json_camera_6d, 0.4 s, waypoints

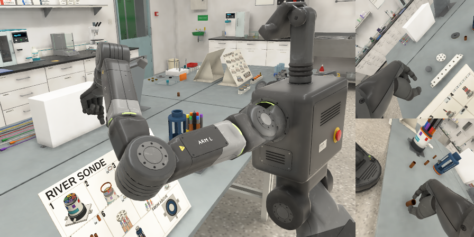R 370 55 1530, 3 94 35, -88 19 -44, 11, tips 15 29 125, 15 66 126, 7 43 74, -10 40 66, -22 39 60. L -212 9 850, 4 94 34, 69 22 -69, 9, tips 15 -30 124, 15 -65 125, 6 -43 74, -10 -40 66, -22 -39 60. Base. Camera 626, -3 -94 -34
{"right": {"position": [0.370, 0.055, 1.530], "rotation": [0.479, 0.290, -0.829, -0.877, 0.191, -0.440], "gripper": 0.011, "thumb": [0.015, 0.029, 0.125], "index": [0.015, 0.066, 0.126], "middle": [0.007, 0.043, 0.074], "ring": [-0.010, 0.040, 0.066], "little": [-0.022, 0.039, 0.060]}, "left": {"position": [-0.212, 0.009, 0.850], "rotation": [0.721, -0.261, 0.641, 0.692, 0.224, -0.687], "gripper": 0.009, "thumb": [0.015, -0.030, 0.124], "index": [0.015, -0.065, 0.125], "middle": [0.006, -0.043, 0.074], "ring": [-0.010, -0.040, 0.066], "little": [-0.022, -0.039, 0.060]}, "base": [0.000, 0.000, 0.000]}

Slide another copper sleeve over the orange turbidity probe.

{"right": {"position": [0.371, 0.055, 1.530], "rotation": [0.479, 0.290, -0.829, -0.878, 0.191, -0.440], "gripper": 0.001, "thumb": [0.015, 0.036, 0.125], "index": [0.016, 0.059, 0.125], "middle": [0.006, 0.043, 0.074], "ring": [-0.010, 0.040, 0.066], "little": [-0.021, 0.039, 0.059]}, "left": {"position": [-0.211, 0.009, 0.850], "rotation": [0.721, -0.261, 0.641, 0.692, 0.224, -0.687], "gripper": 0.009, "thumb": [0.016, -0.030, 0.124], "index": [0.015, -0.065, 0.125], "middle": [0.006, -0.044, 0.074], "ring": [-0.010, -0.040, 0.066], "little": [-0.021, -0.039, 0.060]}, "base": [0.000, 0.000, 0.000]}
